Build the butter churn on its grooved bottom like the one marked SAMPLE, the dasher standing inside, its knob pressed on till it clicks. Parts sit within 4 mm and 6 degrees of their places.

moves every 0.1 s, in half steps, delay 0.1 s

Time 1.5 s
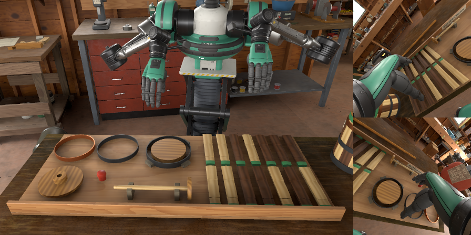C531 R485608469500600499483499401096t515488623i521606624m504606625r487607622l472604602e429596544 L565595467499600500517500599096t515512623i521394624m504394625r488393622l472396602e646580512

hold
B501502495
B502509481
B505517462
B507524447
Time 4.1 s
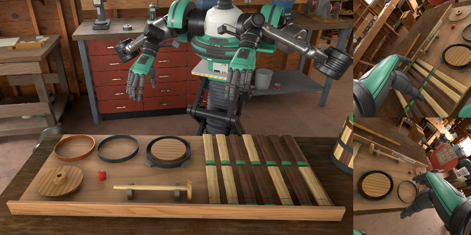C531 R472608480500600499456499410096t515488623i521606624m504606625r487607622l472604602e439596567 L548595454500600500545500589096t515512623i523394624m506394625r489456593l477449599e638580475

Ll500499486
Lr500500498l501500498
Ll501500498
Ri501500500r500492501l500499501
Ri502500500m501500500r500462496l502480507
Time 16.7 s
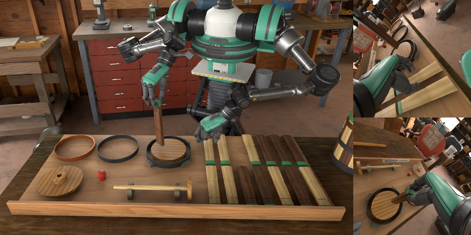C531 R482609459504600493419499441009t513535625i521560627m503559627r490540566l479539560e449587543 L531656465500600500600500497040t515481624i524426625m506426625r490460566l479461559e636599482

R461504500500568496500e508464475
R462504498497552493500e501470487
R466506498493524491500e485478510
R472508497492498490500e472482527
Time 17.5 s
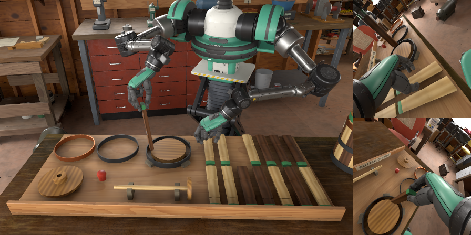C531 R471612458511598486404506471009t513535625i521560627m503559627r490540566l479539560e445580543 L531656466500600500600500497040t515481624i524426625m506426625r490460566l479461559e636599482

hold
hold
hold
hold
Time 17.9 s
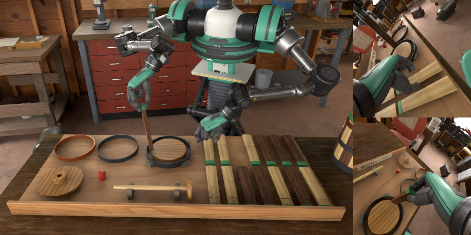C531 R470612458511598486405506471009t513535625i521560627m503559627r490540566l479539560e445581544 L531656465500600500600500497040t515481624i524426625m506426625r490460566l479461559e636599482

R495498501497502498500 L500508500
R490496501492504498500 L500518500501500503500
R489498503492504498500 L500526500e499502502
R493500500496502500500 L500526500
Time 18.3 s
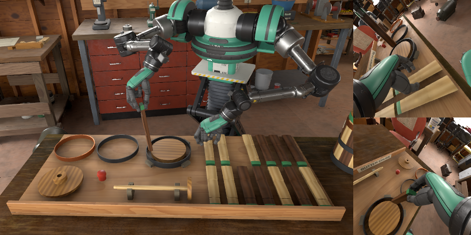C531 R469612457512598482404506472009t513535625i521560627m503559627r490540566l479539560e445581545 L531658465499600501600501497040t515481624i524426625m506426625r490460566l479461559e636600482

R497504498497500501500 L500522500
R499506497498496499500 L502516501
R498508496500496500500 L502508501
R498506496500494500500
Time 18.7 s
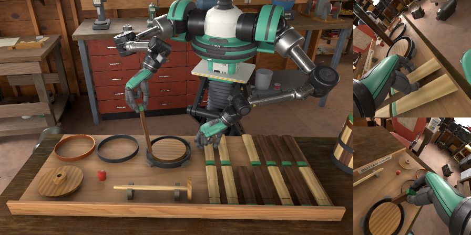C531 R468613457512597481405506471009t513535625i521560627m503559627r490540566l479539560e444582546 L531663465499600501600501497040t515481624i524426625m506426625r490459566l479461559e636601482

R497508493500494500500
R498508492499494502500
R513508487504494509500
R531506479510492518500
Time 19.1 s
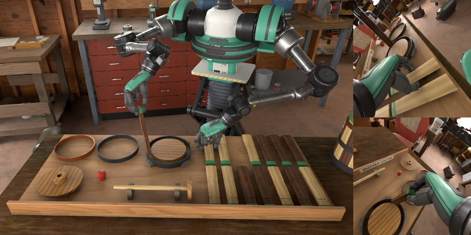C531 R469615455511598482406504467009t513535625i521560627m503559627r490540566l479539560e445582545 L531663465499600500600501497040t515481624i524426625m506426625r490460566l479461559e636601482

R545506476512492523500 L500500500
R545508476512492523500
R533512485509496517500
R516512493504498509500
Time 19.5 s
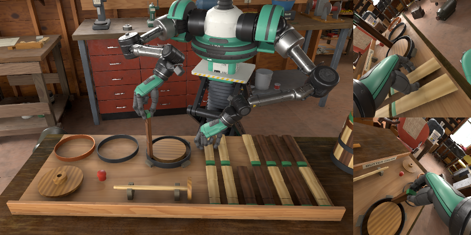C531 R476617451498599490408494462009t513535625i521560627m503559627r490540566l479539560e451581537 L531663465499600501600501497040t515481624i524426625m506426625r490460566l479461559e636601482

R504508500
hold
hold
hold
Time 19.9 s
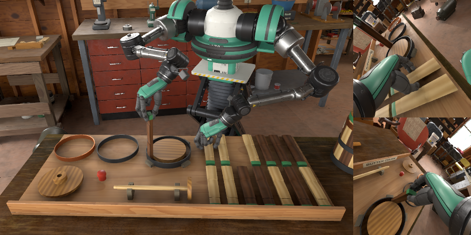C531 R477618451495599491408492462009t513535625i521560627m503559627r490540566l479539560e453581535 L531663465499600500600501497040t515481624i524426625m506426625r490460566l479461559e636601482

Rt499502499i500496499m500495498 Lt500497500i500501500m500502500
Rt500501500i500499500m500498500 Lt500495500i500504500m500504500
R500500500t500501500i500501500m500501500 Lm500504500
Rt500500499i500502500m500502500 Lt500496500m500504500
Rt500499500i499503500m500503500 Lt500501500i500504500m500504500
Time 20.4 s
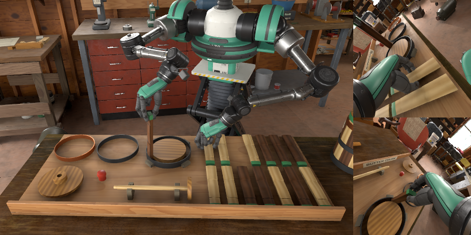C531 R477618451495599491408492462012t513533626i521560627m503560627r490540566l479539560e453581535 L531663465499600500600501497033t515477624i524429625m506429625r490460566l479461559e636601482

Rt500498500i499503500m500503500 Lt500497499i499501500m500501499
Rt500495499i499505499m500505499 Lt501487497i499504499m500504498r500500498l500500498
Rt501492499i501507499m501508499 Lt502478494i499507498m500507497r500500497
Rt501491499i502508499m502509499 Lt502478494i499509498m500509497l501500497
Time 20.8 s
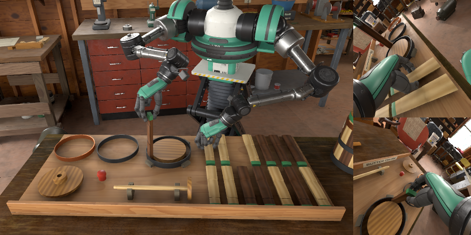C531 R477618451495599491408492462023t514529625i521566627m503566626r490540566l479539560e453581535 L531663465499600501600501497030t516475624i524430625m506430625r490460564l478461558e636601482

Ri502505499m503505499 Li499511498m500511497r500500497
Rt501497500i502502499m502501499 Lr500500497l501499498
Rt501500500 Lr500500497l500500498
Ri501500500 Lt501480494r500500497l500500498
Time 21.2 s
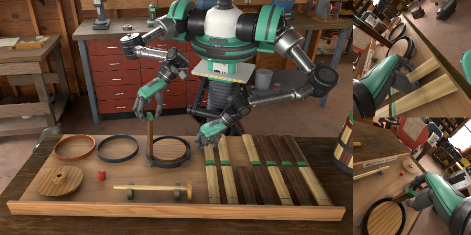C531 R477618451495599491408492462033t515523625i523571625m506571625r490540566l479539560e453581535 L531663465499600501600501497029t516474624i524431625m506431625r490460561l479460555e636601482

hold
L500498500r500499497l500499498
hold
R500496500 L500496500
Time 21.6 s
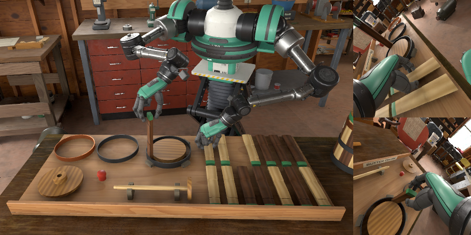C531 R477618451495599491408492462033t515523624i524571626m506571625r490540566l479539560e453581535 L531663465499600501600501497029t516474624i524431625m506431625r490459557l479460552e636601482

R500482500 L500484500r499499499l500499499
R500466500 L502466501497502501500
R502458501 L505446503491510507500
R503460502500498500500e498476496 L511432504486518512500r500499499l500499499
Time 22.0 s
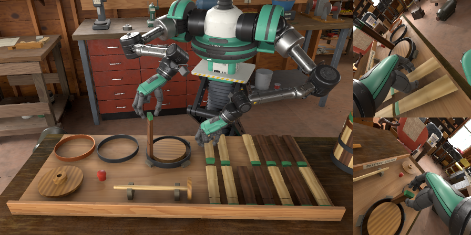C531 R477613451495599491408492462032t515523624i524571626m506571625r490540566l479539560e453579534 L531657465497600498600503494029t516474624i524431625m506431625r490458557l478459552e637599482

R510470503502486501500 L517428506476530521500
R516480505502470501500 L522434506468540525500
R531486507504448500500 L524442507465546528500
R542480509504430500500 L524448507464548530500
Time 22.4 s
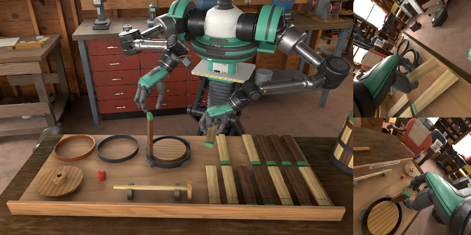C531 R481608452496600492418492444032t515523624i524571626m506571625r490540566l479539560e450576537 L535643466478596481593515467029t516474624i524431625m506431625r490457556l478458551e647591485

R548476510504420500500 L525458505463548531500
R549476511504416500500e471488534 L524468503463548531500
R552478510506416501500e476486528 L524478503463548531500
R552476510506416501500 L522482502463548531500
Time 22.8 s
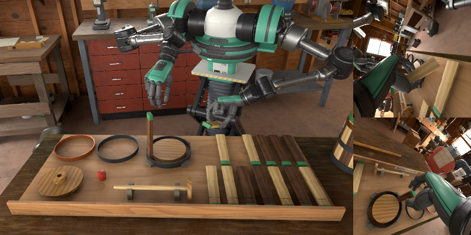C531 R491604454499600495462495408032t515523624i524571626m506571625r490540566l479539560e445574543 L539635466450581469573520434029t516474624i524431625m506431625r490457556l478458551e656584491

R550476509505416499500 L522484502461548530500
R550476509504416498500 L523482500461548530500
R549480511502416497500 L523482500463548531500
R549484511500416493500 L522484499465544531500
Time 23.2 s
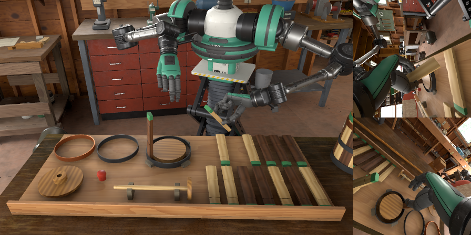C531 R501599456500600498520498402032t515523624i524571626m506571625r490540566l479539560e443574545 L543631466425559471543511411029t516474624i524431625m506431625r490457556l478458551e659583494

R548490510494418487500 L514488499472534523500
R546494509489420479500 L510492499479524515500
R543498510488420477500 L504494500489512507500
R543498510488420477500 L502498501496506502500
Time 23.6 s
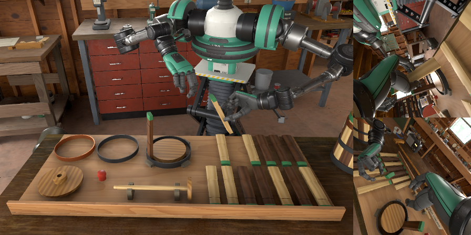C531 R511597458513599496570488429032t515523624i524571626m506571625r490540566l479539560e445580544 L545629467414545478525501403029t516474624i524431625m506431625r490457556l478458551e659584495

R545498511488418477500e536532468
R546498509488418477500e546524458
R546498509486420477500e555516447
R544498508486422477500
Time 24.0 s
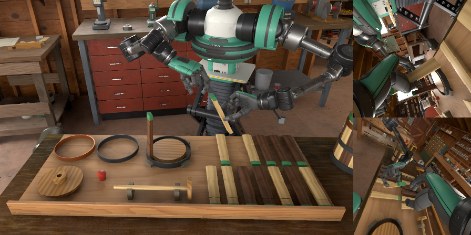C531 R520597460528596500592473473032t515523624i524571626m506571625r490540566l479539560e451584538 L545629466414545478525500403029t516474624i524431625m506431625r490457556l478458551e659585495

R542504509488428481500
R538506506490440485500
R527510505495462490500
R515510502498484496500
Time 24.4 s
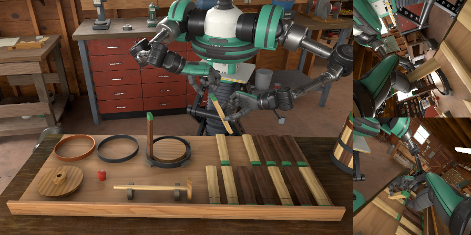C531 R528598462539592508590461519032t515523624i524571626m506571625r490540566l479539560e465586527 L545629466414545478525501403029t516474624i524431625m506431625r490457556l478458551e659585495

R505508503498496499500
R502504501500498500500
R500502500
hold
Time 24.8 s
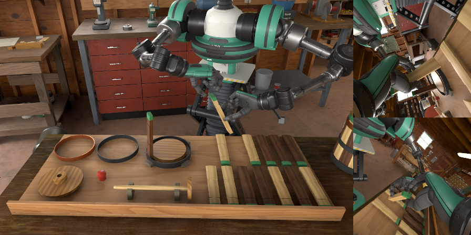C531 R530599462539591510588459524032t515523624i524571626m506571625r490540566l479539560e468586525 L545629467414545478525500403029t516474624i524431625m506431625r490457556l478458551e659585495

hold
hold
R504508505t500502500i500497500m500497500
R508518507499498502500t500505499i500497499m500498499
R512528507499496502500t500502500i500498500m500498500
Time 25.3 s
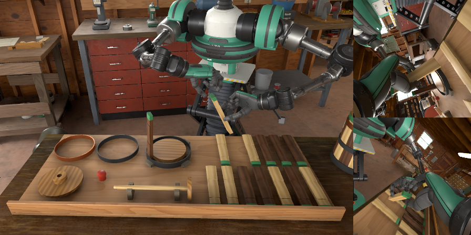C531 R530600463539592510588460524030t515524624i524569626m506569625r490540566l479539560e468587526 L545629466414545478525501403029t516474624i524431625m506431625r490457556l478458551e659585495

R513530505t500505499i500497499m500498499
R511526504t501510498i499495499m500495499r500500497l500500498
R510518503t500499500i500501500m501500500r499500500l501500500
R505510503i500502501r500500501l500500501
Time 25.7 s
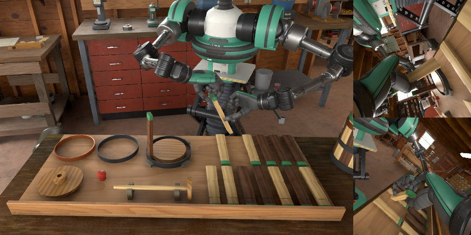C531 R532605464538592510588460525021t515530623i523566625m506566624r490540565l479539559e469589526 L545629466414545478525501403029t516474624i524431625m506431625r490457556l478458551e659585495

Rl500500501
Rm500501501
hold
Rt501507500i498496500m498495500
Rt500507501m498495501
